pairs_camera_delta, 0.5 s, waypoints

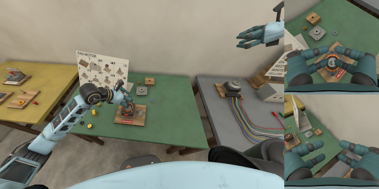R 447 -256 452, -58 -11 81, 71 -56 43, 30, tips 19 -23 109, 19 23 109, -19 23 109, -19 -23 109. L -75 14 552, 57 8 82, 61 63 -48, 10, tips 19 13 109, 19 -13 109, -19 -14 109, -19 14 109. Base. Camera 1441, 0 -61 -79

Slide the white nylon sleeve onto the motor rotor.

R: position x=+0 y=+0 z=+0 grip=+1 thumb thumb_x=+0 thumb_y=+0 thumb_z=+0 index index_x=+0 index_y=+0 index_z=+0 middle middle_x=+0 middle_y=+1 middle_z=+0 ring ring_x=+0 ring_y=-1 ring_z=+0 | L: position x=+5 y=+4 z=+2 rotation rx=-0.1 ry=+0.2 rz=-0.1 grip=+1 thumb thumb_x=+0 thumb_y=+0 thumb_z=+0 index index_x=+0 index_y=-1 index_z=+0 middle middle_x=+0 middle_y=+3 middle_z=-2 ring ring_x=+0 ring_y=-3 ring_z=-2 | base forward=+0 left=+0 turn_left=+0.0
